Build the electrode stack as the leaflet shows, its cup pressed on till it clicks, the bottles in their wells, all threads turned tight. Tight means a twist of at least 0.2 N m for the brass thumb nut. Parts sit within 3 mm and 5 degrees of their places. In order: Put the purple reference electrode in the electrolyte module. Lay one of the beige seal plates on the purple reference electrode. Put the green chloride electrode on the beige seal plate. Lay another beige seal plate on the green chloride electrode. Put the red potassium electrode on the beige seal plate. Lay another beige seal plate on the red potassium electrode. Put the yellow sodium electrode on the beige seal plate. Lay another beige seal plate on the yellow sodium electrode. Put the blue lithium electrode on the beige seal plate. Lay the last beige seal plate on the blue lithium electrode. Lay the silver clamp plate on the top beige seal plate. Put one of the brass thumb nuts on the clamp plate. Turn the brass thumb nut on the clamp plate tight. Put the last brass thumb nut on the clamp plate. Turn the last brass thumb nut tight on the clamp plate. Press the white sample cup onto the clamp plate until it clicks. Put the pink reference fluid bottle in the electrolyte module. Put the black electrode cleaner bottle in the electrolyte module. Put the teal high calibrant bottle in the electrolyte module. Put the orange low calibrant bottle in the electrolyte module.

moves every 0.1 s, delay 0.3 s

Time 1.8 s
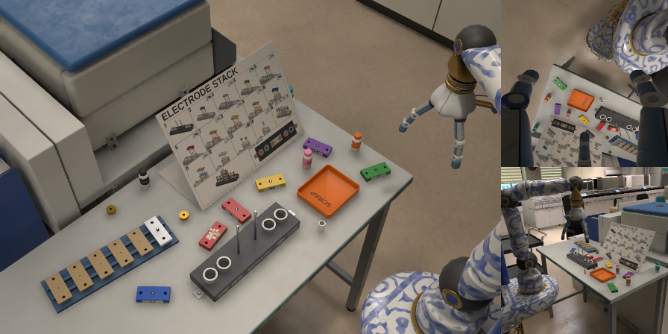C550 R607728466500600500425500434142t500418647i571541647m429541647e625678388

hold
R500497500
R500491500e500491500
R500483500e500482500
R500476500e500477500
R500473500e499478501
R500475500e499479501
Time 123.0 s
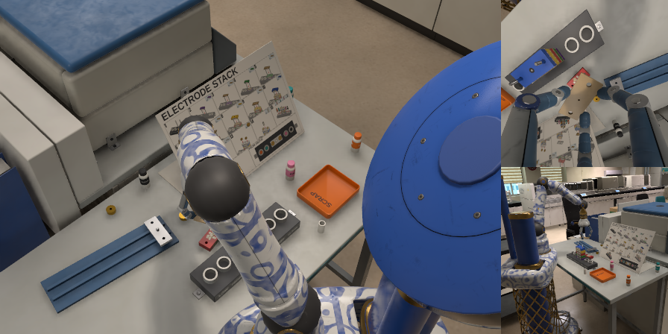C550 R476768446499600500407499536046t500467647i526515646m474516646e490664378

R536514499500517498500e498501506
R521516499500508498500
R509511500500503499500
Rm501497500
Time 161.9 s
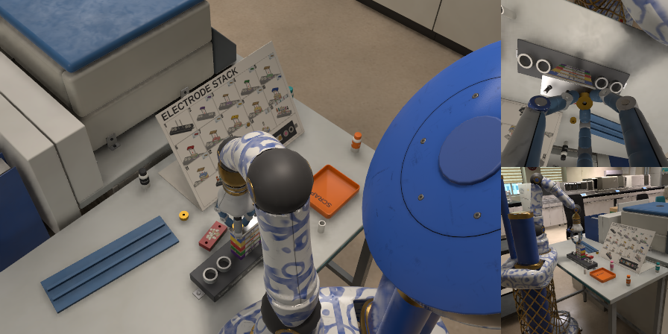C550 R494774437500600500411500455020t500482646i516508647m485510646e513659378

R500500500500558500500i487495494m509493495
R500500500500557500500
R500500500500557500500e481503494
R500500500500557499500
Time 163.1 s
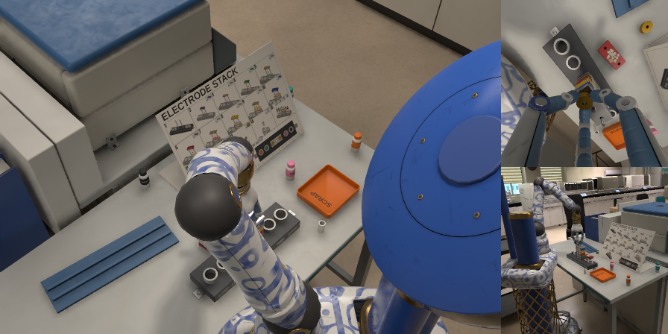C550 R494774437500600500543500590020t500482646i516509647m484509646e487665370

R501500500500557500500
R500500500500557499500
R500500500500557499500
R501500500500557500500e470532503
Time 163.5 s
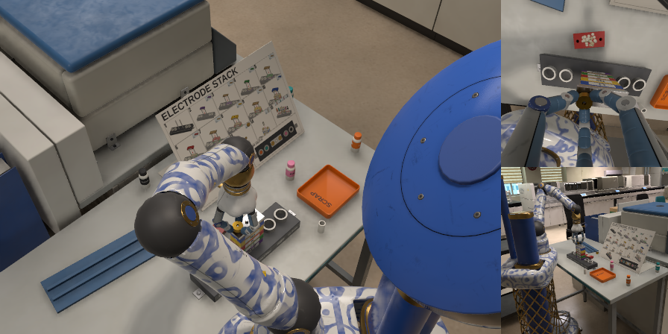C550 R494774437500600500596500530020t500482646i516509647m484509646e471674369

R501500500500557500500
R500500500500557500500
R500500500500557500500
R501500500500557500500
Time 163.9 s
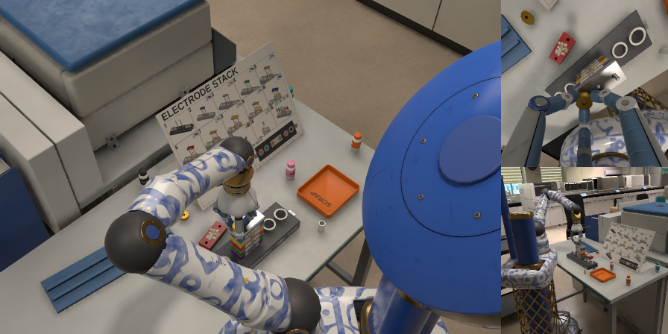C550 R494774437500600500586500450020t500482646i515509647m484509646e458686369

R500500500500557500500
R500500501500557500500t500509496i489493494e484530509
R500500501500555500500
R500499501500546500500
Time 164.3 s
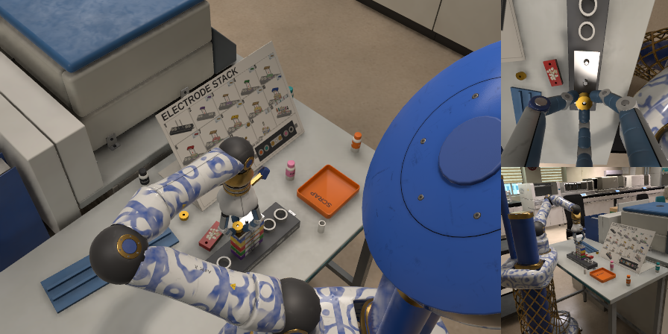C550 R494774437500600500521500402020t500482646i515509647m484509646e449698370

R501499500500534500500
R501500500499518500500
hold
R500499501500501500500t500507497i490494495m508494496
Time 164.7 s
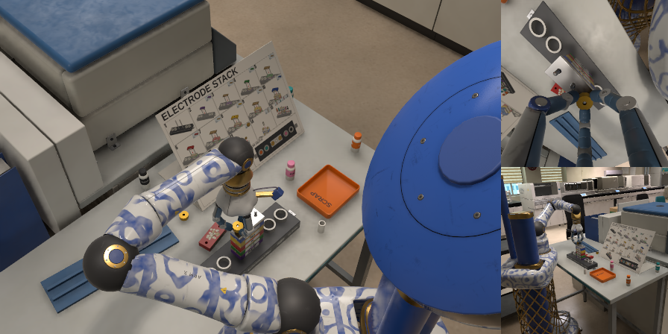C550 R494774437500600500452501412020t500482646i516509647m484510646e443709373

hold
Ri489494495m509493496
Rt500506497i490495496m507495497
R500500500500499500500t500502499i497498499m503498499
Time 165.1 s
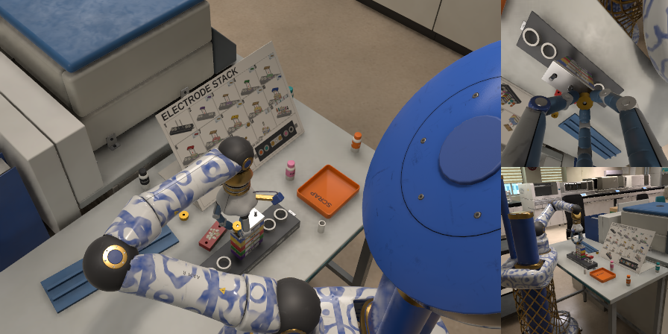C550 R494774437500600500443500418020t500482646i516509647m484510646e443711374

R500499500500497500500t500499500i501500500m499500500
R501497500500487500500t500499500m499501500e502495499
R501495500500475500500t500498500i501501500m498501500
R500496500500459500500t500498500i502501499m498501499
R500499500500446500500t500498500e513473493
R500500500499440500500i502501500
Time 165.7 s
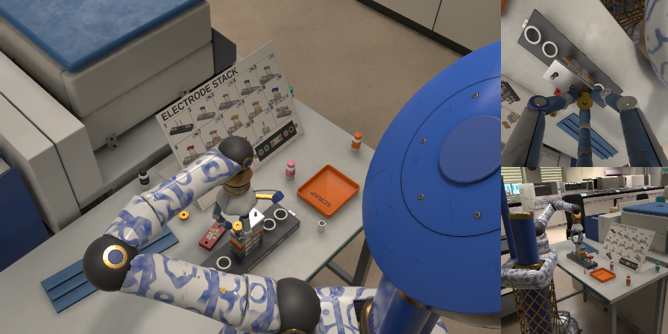C550 R494774437500600500449500414024t500481646i518510647m483511647e443710374

R500500500500439500500t500499500m499500500
R500499500500439500500t500499500e520470492
R500499499500439500500t500499500
R500500500500439500500
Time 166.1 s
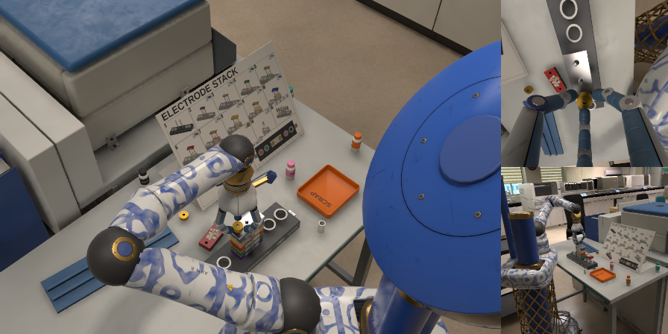C550 R494773437500600500517500402028t500479646i519511647m481512646e448700371

R500500500500439500500e527469496
R500500500500439500500
R500500499500438500500
R500500499500439500500
